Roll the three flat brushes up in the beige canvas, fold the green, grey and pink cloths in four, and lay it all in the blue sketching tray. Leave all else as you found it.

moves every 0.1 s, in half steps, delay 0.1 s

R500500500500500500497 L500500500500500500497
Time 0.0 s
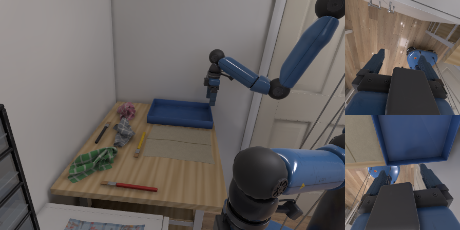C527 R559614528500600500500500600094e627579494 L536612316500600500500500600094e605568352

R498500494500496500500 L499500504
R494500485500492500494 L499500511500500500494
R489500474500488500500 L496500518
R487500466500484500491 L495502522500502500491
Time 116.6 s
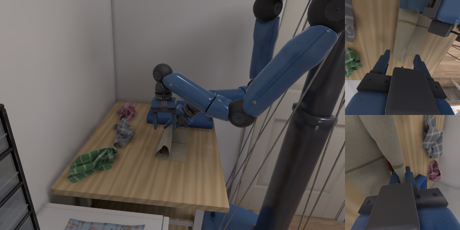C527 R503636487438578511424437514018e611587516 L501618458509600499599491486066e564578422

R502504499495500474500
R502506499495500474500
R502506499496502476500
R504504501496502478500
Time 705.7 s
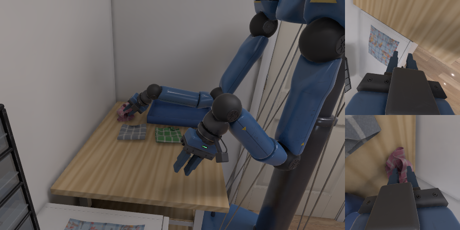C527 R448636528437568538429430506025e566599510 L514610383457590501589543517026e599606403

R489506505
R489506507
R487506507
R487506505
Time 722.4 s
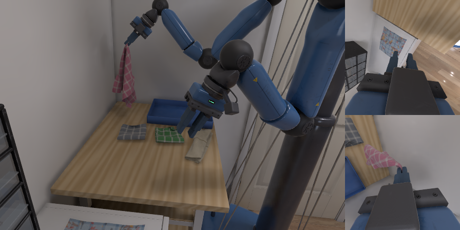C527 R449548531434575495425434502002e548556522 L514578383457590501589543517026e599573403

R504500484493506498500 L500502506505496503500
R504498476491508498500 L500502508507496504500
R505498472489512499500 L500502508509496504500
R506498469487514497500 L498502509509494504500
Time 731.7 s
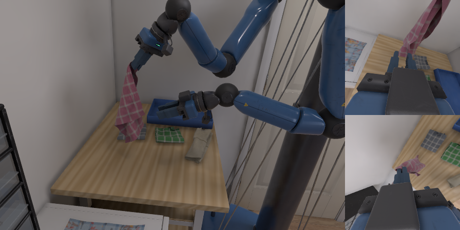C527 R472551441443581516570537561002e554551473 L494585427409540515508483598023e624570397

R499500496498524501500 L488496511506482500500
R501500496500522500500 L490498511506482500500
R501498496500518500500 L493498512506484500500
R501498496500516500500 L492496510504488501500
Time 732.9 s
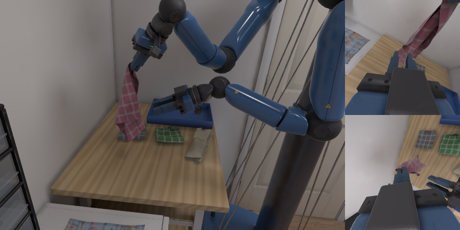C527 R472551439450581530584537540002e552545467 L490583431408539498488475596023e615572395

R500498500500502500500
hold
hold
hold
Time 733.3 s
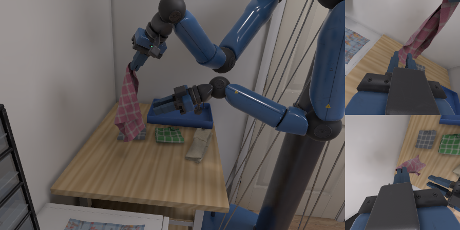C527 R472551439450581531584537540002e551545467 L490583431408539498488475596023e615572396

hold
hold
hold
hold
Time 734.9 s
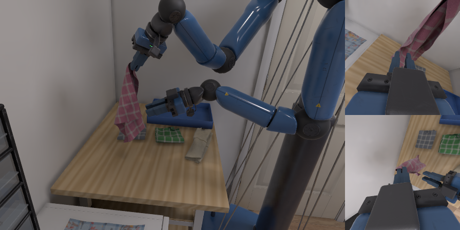C527 R471551439450581531584537540002e551545467 L483587434408539498488475596018e608573399

L479510499
L479510499
L479508499
L481508499
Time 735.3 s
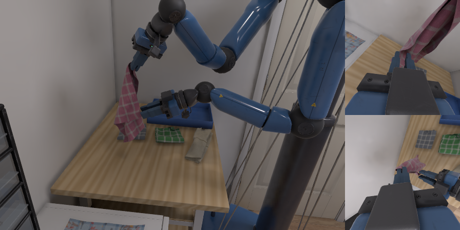C527 R472551439450581531584537540002e551545467 L478589434408538498488475596018e605573401

L485506500
L490502501
L494502500
hold
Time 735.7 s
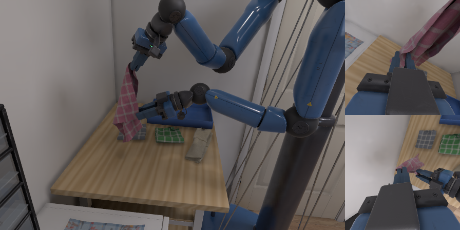C527 R471551439450581531584537540002e551545467 L475591434408538498488475596018e602573402

hold
hold
hold
hold
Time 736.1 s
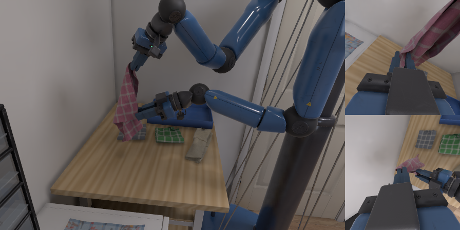C527 R472551439450581531584537540002e551545467 L475591433408539498488475596018e602573402

hold
hold
hold
hold
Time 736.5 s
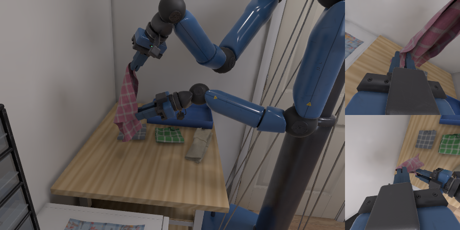C527 R472551439450581531584537540002e551545467 L475591433408539498488475596018e602573402

hold
hold
hold
hold
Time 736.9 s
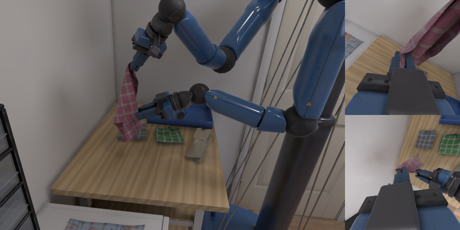C527 R472551439450581531584537540002e551545467 L475591433408539498488475596018e602573402

hold
hold
hold
hold
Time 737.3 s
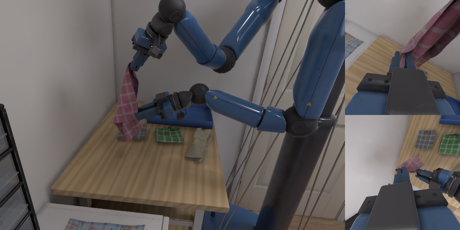C527 R472551439450581531584537540002e551545467 L475591433408539498488475596018e602573402

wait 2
L499500498500500500496
L497502497
L497502497500500500496
hold
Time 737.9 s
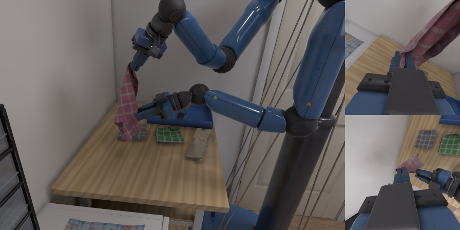C527 R472551439450581531584537540002e551545467 L474591433408539498488475596018e602573402

L499500498
L500500500500500500496
hold
hold
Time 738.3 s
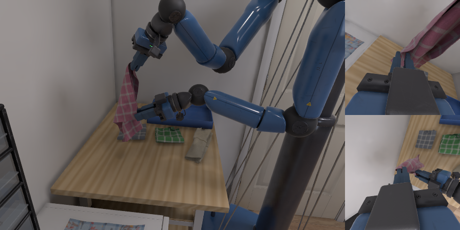C527 R472551439450581531584537540002e551545467 L474592433408539498488475596014e602573402

hold
hold
hold
hold
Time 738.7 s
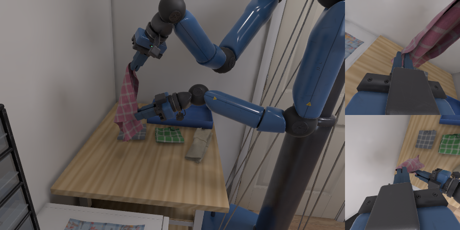C527 R472551439450581531584537540002e551545467 L474592433408539498488475596010e602573402

L500500500500500500497
hold
hold
L500498500500500500497
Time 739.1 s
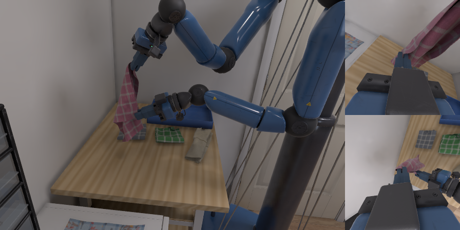C527 R472551439450581531584537540002e551545467 L474592433408539498488475596003e602573402

hold
hold
hold
hold
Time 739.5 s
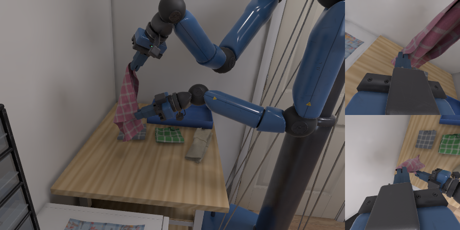C527 R472551439450581531584537540002e551545467 L474592433408539498488475596002e602573403

L502500499500500500505
hold
hold
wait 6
R502500501500496500500 L499498498498502501500
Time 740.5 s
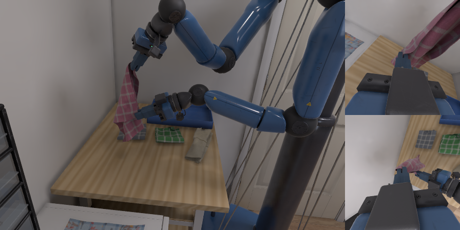C527 R472551439450581531584537540002e551545467 L474592433408539498488475596002e602573402

R503500503502490499500 L501498496496504499500
R503500505504486499500 L502498493493506498500
R505500505506484498500 L504498491491506498500
R506500507506482498500 L503498489489508499500
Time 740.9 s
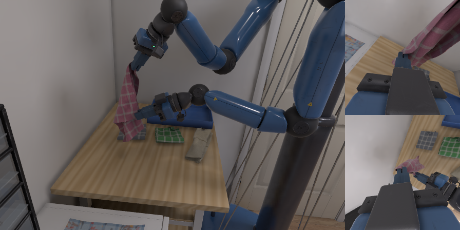C527 R472551440448581528581536547002e552547468 L474591431408540500491479597002e602573402

R506498507506480498500 L505498488489510499500
R508498506506478498500 L505496486489510497500
R510500506508476498500 L505498486486510495500
R508500508510472497500 L507498486486510495500
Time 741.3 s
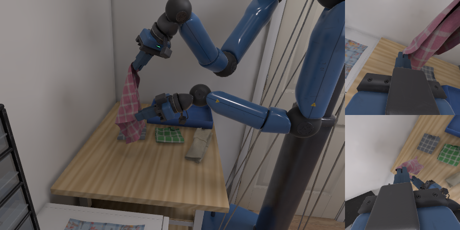C527 R474551441445580523572532561002e554550470 L475591429409542503498487599002e604573402

R508502508510472497500 L507496486487512497500
R510500508508470498500 L507496486484512496500
R510500508508470498500 L508496483484512496500
R510500508510470497500 L508496483484514496500
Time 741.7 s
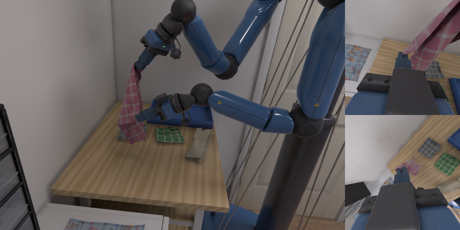C527 R476551443441580516557526578002e557553474 L477590426411545506506498600002e606573402

R512502507510468497500 L508496483484514496500
R512500505508468498500 L509496485484512496500
R512502507510470497500 L509496485482514496500
R512502507510470497500 L509496485482514496500
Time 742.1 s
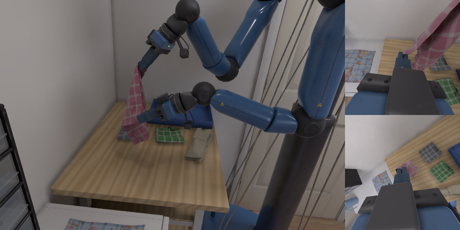C527 R478551445440580507537520591002e560557478 L479590422413549510517510598002e607573402

R512502505510470497500 L509496485484512496500
R512500505508470498500 L509498487484512496500
R512500505508472498500 L509496487484512496500
R512502505512474499500 L509494487486512495500
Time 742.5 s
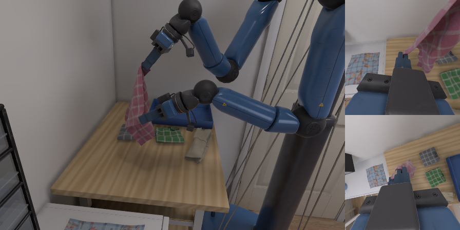C527 R481551446441581499515513598002e561559481 L480589419416553512527521594002e608573402

R512504505516474500500 L510496489486512495500
R512506505516476500500 L510494489484512496500
R514506507516476500500 L512494489484512496500
R514506507516474500500 L512492489484514496500
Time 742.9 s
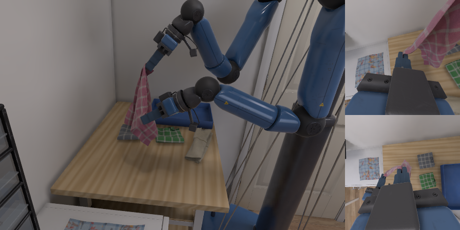C527 R483552447441581497496501600002e563561483 L483588416419557514536530588002e608573402

R514508505519474501500 L513492488484514496500
R516510506519474501500 L513492488484512496500
R516512506518474499500 L516492490484512496500
R516512504516474500500 L516492490484514496500
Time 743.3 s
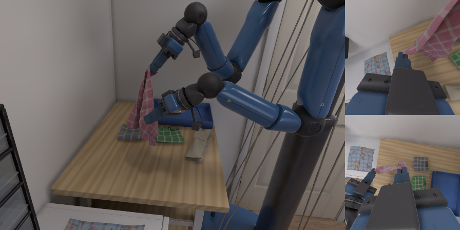C527 R486555448442581496476487596002e566563485 L486586414422561515546539580002e608573403

R516512504517474502500 L516492490484514496500
R516514504519474501500 L516492490484514496500
R516514504518476499500 L516492490484512496500
R516514504516476500500 L516492490484512496500
